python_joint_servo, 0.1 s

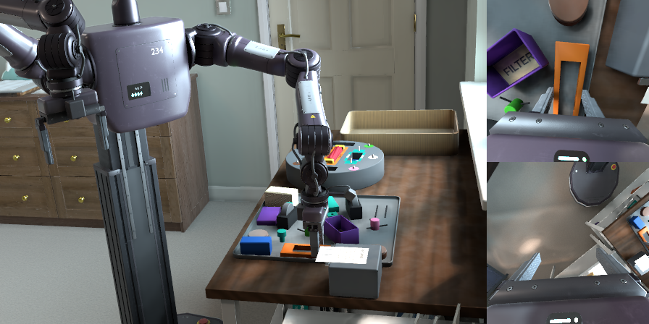R joints -9 134 22 119 -73 41 138, 399 -316 399, 0 0 -100, 0 100 0, 110. L joints 76 33 -106 71 -64 -4 -13, 531 214 28, 0 0 -100, 62 -79 0, 55. Torso joints 758. Base. Camera 1628 -737 778, -78 53 -33, 58 81 -9
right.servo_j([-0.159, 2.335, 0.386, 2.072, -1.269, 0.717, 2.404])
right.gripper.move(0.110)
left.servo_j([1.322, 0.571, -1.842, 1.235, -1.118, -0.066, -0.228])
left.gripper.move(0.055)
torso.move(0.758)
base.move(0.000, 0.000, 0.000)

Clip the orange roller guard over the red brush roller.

left.servo_j([1.329, 0.573, -1.838, 1.243, -1.127, -0.065, -0.223])
left.gripper.move(0.045)
